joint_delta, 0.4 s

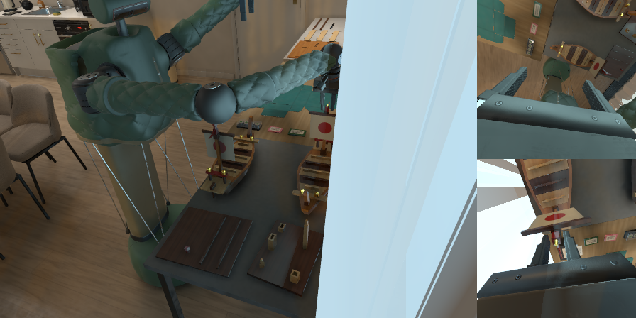R joints 96 11 -92 76 -82 87 -27, 861 150 289, 0 6 -100, -100 -3 0, 27. L joints 130 51 -88 119 -51 106 -98, 523 198 622, 0 0 -100, 14 -99 0, 110. Torso joints 691. Camera 1043 -1044 907, -36 73 -58, 92 39 -8

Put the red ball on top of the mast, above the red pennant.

R519503513500514521499510
